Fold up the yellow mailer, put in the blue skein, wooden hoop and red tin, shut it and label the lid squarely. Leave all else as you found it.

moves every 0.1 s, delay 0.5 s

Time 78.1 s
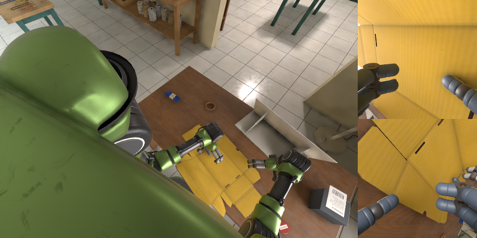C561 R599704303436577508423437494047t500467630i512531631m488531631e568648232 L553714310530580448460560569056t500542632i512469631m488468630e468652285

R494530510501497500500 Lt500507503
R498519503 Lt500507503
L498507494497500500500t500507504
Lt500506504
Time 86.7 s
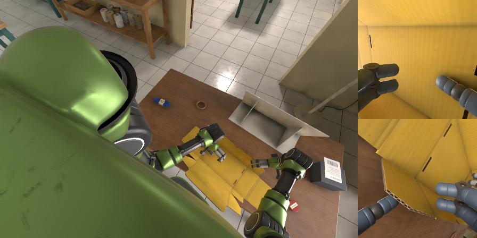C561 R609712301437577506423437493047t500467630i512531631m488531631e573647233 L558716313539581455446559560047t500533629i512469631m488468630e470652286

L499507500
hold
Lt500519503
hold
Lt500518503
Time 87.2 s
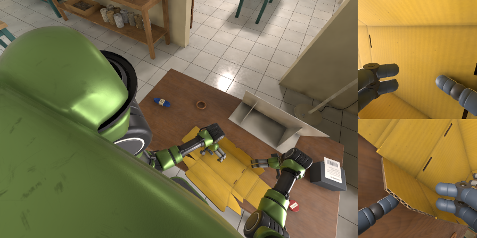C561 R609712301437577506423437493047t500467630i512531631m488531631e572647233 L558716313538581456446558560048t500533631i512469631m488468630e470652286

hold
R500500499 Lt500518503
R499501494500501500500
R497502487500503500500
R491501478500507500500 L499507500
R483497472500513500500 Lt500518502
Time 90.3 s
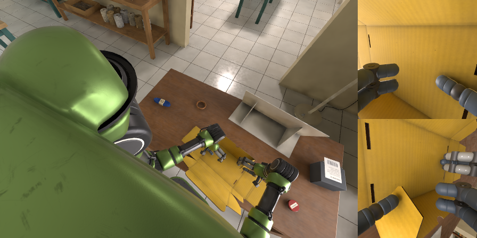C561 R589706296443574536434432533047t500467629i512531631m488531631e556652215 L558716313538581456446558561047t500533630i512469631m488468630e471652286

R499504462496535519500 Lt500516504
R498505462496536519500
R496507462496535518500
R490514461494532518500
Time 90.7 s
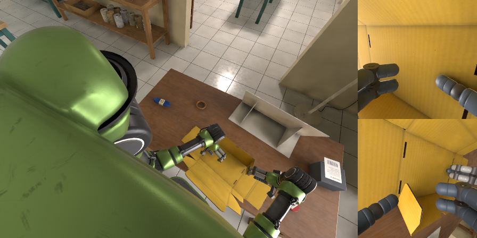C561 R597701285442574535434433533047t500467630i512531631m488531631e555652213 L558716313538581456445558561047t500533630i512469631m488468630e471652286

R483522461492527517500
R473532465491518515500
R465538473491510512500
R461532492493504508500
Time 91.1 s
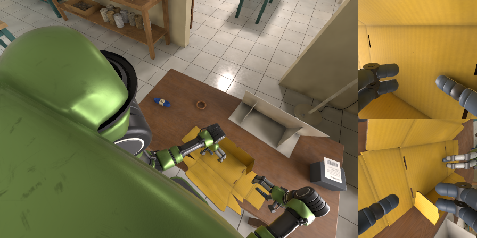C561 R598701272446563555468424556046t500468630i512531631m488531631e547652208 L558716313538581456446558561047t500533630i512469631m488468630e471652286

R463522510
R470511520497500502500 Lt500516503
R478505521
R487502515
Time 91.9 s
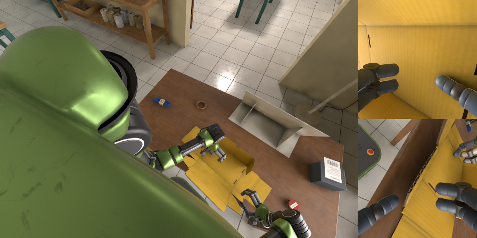C561 R582714262450559563504429570046t500468630i512531631m488531631e535651202 L558716313538581456446558561047t500533630i512469631m488468630e471652286

hold
hold
hold
R501500501
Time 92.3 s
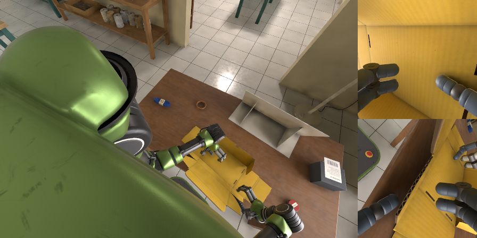C561 R580715265450559563504429570046t500468630i512531631m488531631e535651201 L558716313538581456446558561047t500533630i512469631m488468630e471652286

hold
hold
R500500501
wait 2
R504496505501499500500
R508491510503497500500
R513482520506493502500
R514475530509488504500
R508472541512486506500
R497474547514485506500
R481481547514484504500
R467490542513483500500
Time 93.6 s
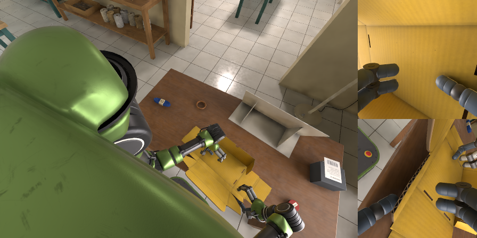C561 R581713267449559563503428569046t500468630i512531631m488531631e538651202 L558716313538581456446558561047t500533630i512469631m488468630e471652286

R456501531508481492500t500501499
R451509521502480485500
R456512511499483483500
R466512505498486485500
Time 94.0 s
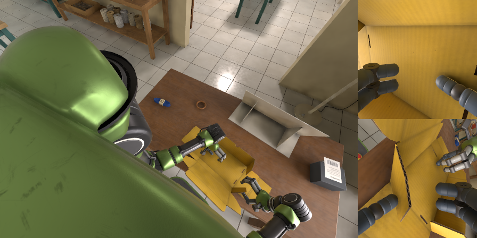C561 R582705278437548561498420560047t500467630i512531631m488531631e547652207 L558716313538582456446558561047t500533630i512469631m488468630e471652286

R480508501498492490500
R491504500499496495500
R502499500500501501500
R511495501502505506500t500500501
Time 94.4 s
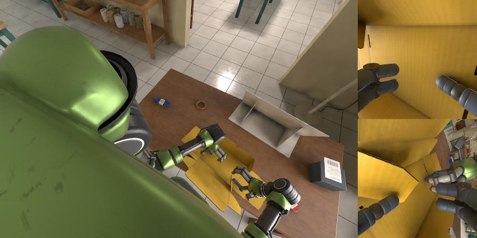C561 R570705288429549551480417552046t500468629i512531631m488531631e547652205 L558716313538582456445558561047t500533629i512469631m488468630e471652286

R526490499503512514500
R540486493503517519500t500499501
R549489481499520517500
R553492469495520510500
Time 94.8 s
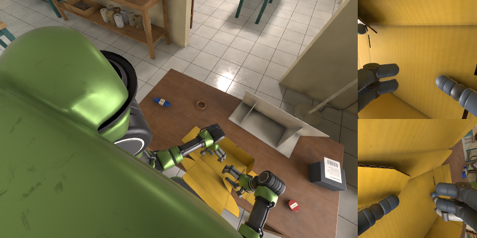C561 R564708288431558544466421551046t500468629i512531631m488531631e547652203 L558716313538581456446558561047t500533629i512469631m488468630e471652286

R551483464498515500500
R551471464505508491500
R556474466507499482500
R562488467504491475500
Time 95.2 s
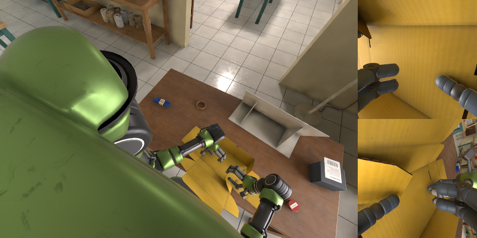C561 R571705287429547553483416552046t500468630i512531631m488531631e548652207 L558716313538581456446558561047t500533629i512469631m488468630e471652286

R568509468497486471500
R569524469492484469500
R558537475490485473500
R544543481491488478500
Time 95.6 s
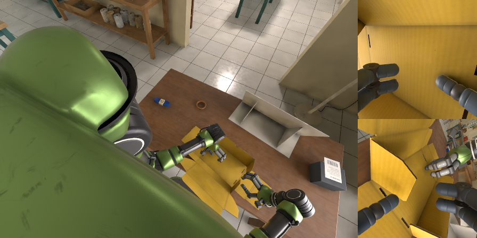C561 R588699277438546564492416553047t500467630i512531631m488531631e547652208 L558716313538581456446558561047t500533629i512469631m488468630e471652286

R526541490494492486500
R513533496 Lt500515503
R505521499
hold
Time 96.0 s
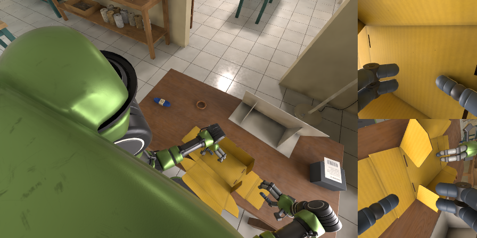C561 R608701267446563556463422551047t500467630i512531631m488531631e553652211 L558716313538581456446558561047t500533629i512469631m488468630e471652286

hold
hold
hold
R499500501
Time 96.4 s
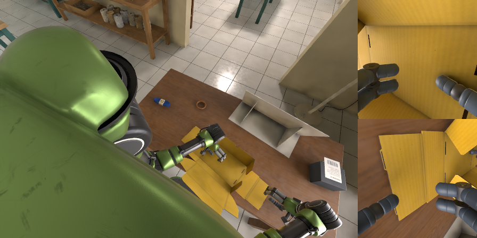C561 R616713263451573547448432551047t500467630i512531631m488531631e556652212 L558716313538582456445558561047t500533629i512469631m488468630e471652286

Lt500516504
hold
R499500501
hold
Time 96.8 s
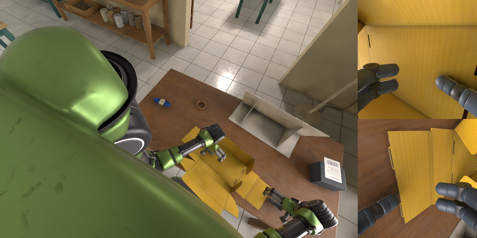C561 R617715263452574547447433551047t500467630i512531631m488531631e556652212 L558716313538581456446558561047t500533629i512469631m488468630e471652286

hold
R499504501 L499509500
R499508502 L499512500
R499508502
R499505503
R495504506
R491503510 L501510499t500518505
R489503511 L502510498t500519505
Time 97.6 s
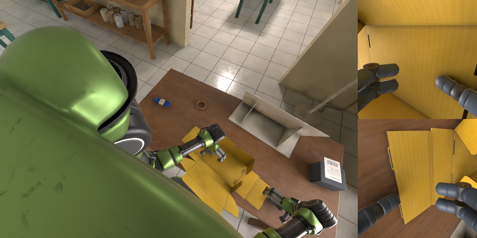C561 R616716264452574547447433551046t500468630i512531631m488531631e556652212 L558716313538582457445558561046t500532629i512469631m488468630e471652286

R490503510t500496502 L502510497
R492503508t500496502 Lt500520505
R493503507 L502510497
R493498506 Lt500519506
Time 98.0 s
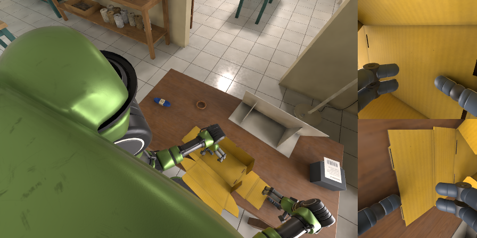C561 R616717265452575546446433552044t500470628i512531631m488531631e556652212 L558717314538582457445557561045t500531628i512469631m488468630e471652287

R494492506502499503500
R492482507503499504500t500501503
R491473508504500505500t500504502
R487466512505500505500t500508500
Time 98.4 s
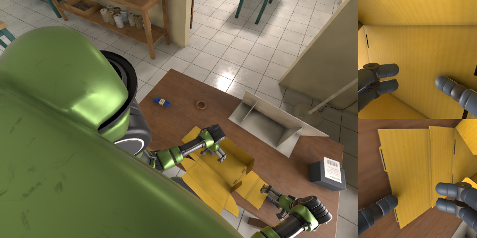C561 R615716266453575546446434552048t500466628i512531631m488531631e555652212 L558717314538582458445557561046t500532628i512469631m488468630e472652287

R483466516505500506500t500511499 Lt500518506
R480472519505499506500t500513498
R480480519t500514497 Lt500517506
R486490512t500512498 L501511499
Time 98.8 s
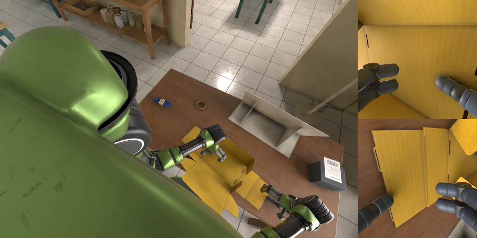C561 R614712267452574547447433551056t500458632i512531631m488531631e554652212 L558717313537583458445556561047t500532628i512469631m488468630e471652287

R497499502501500502500t500506500 L500511500
R512508488498500499500t500501501 L499511500t500517506
R522517479496500496500t500497502 L499510500
R523528479493500493500t500494501 Lt500519506
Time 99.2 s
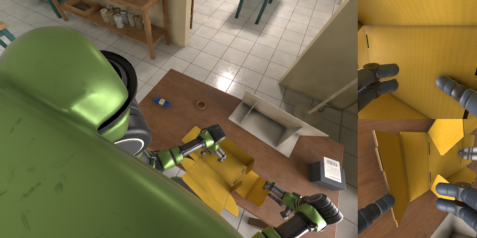C561 R610701271450571549449430549045t500469629i512531631m488531631e554652212 L558717314538583458445556561047t500533629i512469631m488468630e471652287

R517538484492500491500t500494501
R508538492492500492500 Lt500520506
R502532498493500493500
R500520501495500495500 L500509499
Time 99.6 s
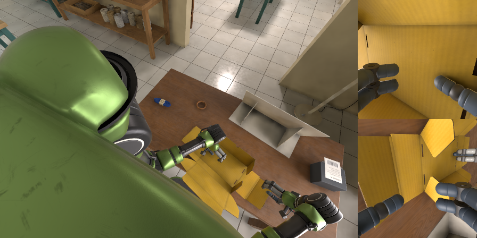C561 R612702268450571549449430550040t500474629i512531631m488531631e554652211 L558717313538582457445557561044t500530629i512469631m488468630e472652286

L500508499t500521505
L500506499
Lt500521505
L500506499t500521505
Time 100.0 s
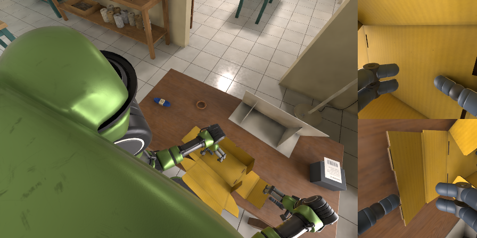C561 R616713264455579543443438555046t500468630i512531631m488531631e554652212 L558717314538582457445557561044t500530629i512469631m488468630e471652286

Lt500521505
hold
hold
hold
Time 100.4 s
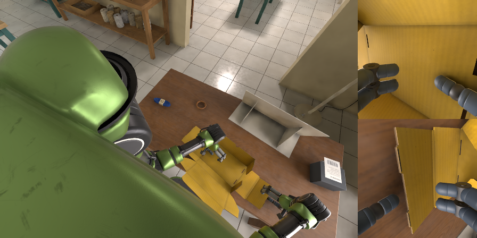C561 R616716265458581541442441556046t500468630i512531631m488531631e554652211 L558716313538582457445557561045t500531629i512469631m488468630e471652286

R495501505 Lt500520504
R490499510
R484492516
R480481521501500501500
R477465523
R474453525502500502500 Lt500520503
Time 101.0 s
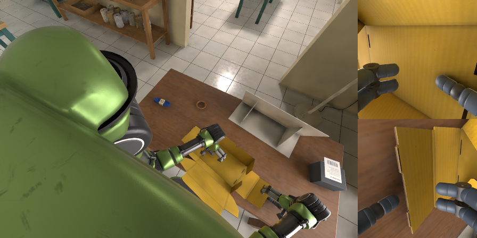C561 R615716265458581541442441556046t500468630i512531631m488531631e553652211 L558716313538582457445558561047t500532630i512469631m488468630e471652286

R470447529502500503500
R466447533503500504500
R461454538503499504500
R456462543504499504500
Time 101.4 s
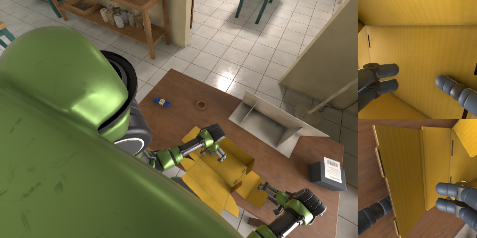C561 R610711270458581541442441556046t500468630i512531631m488531631e552652210 L558716313538582457445558561047t500532630i512469631m488468630e471652286

R452472547504499504500t500501499
R450481549504500504500
R450493548
R453503545502500503500
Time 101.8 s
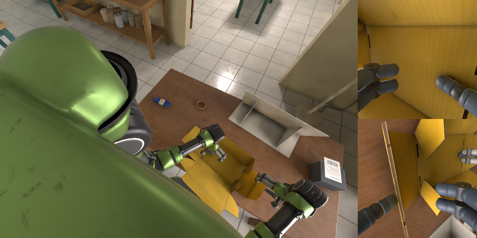C561 R601696279456579543443438555047t500467630i512531631m488531631e551652210 L558716313538582457445558561047t500533630i512469631m488468630e471652287

R462509536
R473510526 Lt500519504
R484507515t500500501
hold
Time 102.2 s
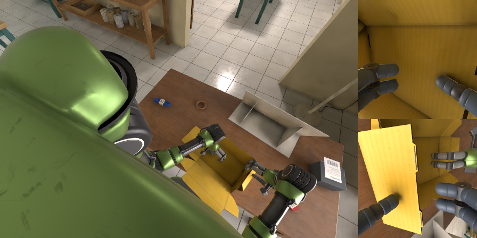C561 R586688293453576546445435552046t500468629i512531631m488531631e552652210 L558716313538582457445558561047t500533630i512469631m488468630e471652286

R501500500
R507496494
R518492484
R528490474
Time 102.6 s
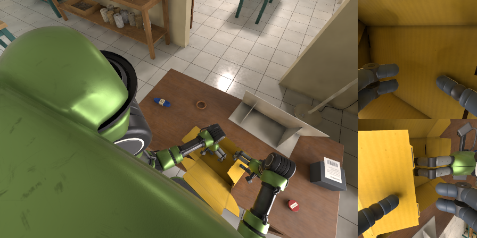C561 R576690302452575546446433552046t500468629i512531631m488531631e553652212 L558716313538582457445558561047t500533630i512469631m488468630e471652286

R538493465499500499500t500498501
R544500458498500498500
R547510455497500497500 Lt500518504
R547514455497500497500t500499500
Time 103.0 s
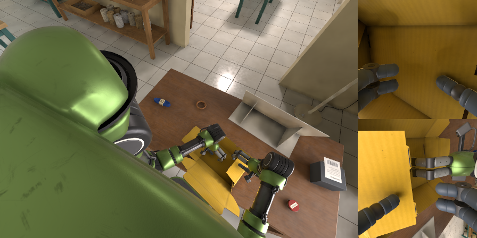C561 R577690301452574546446433551045t500468629i512531631m488531631e552652212 L558716313538582457445558561047t500533630i512469631m488468630e471652286

R543501458500500495500
R537482463502500493500
R520463475504500489500t500501500
R502454490504501486500
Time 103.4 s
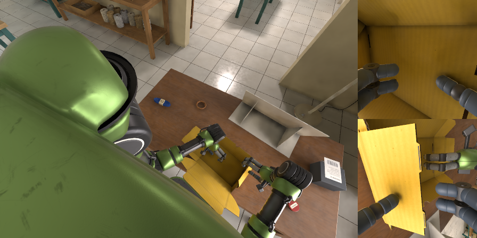C561 R590689290453575546446434552047t500467630i512531631m488531631e551652210 L558716313538582457445558561047t500533630i512469631m488468630e471652286

R482460507502501485500
R469472519500502486500
R468484522499501489500
R474491519499501492500
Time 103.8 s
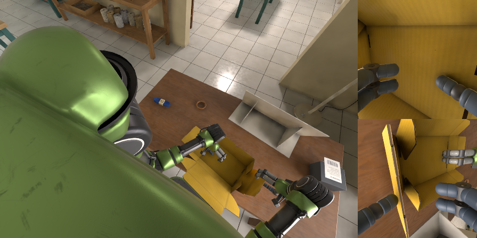C561 R602686278457577547442437551047t500466630i512531631m488531631e550652209 L558716313538582457445558561047t500533630i512469631m488468630e471652286

R484495512
hold
hold
R499500502
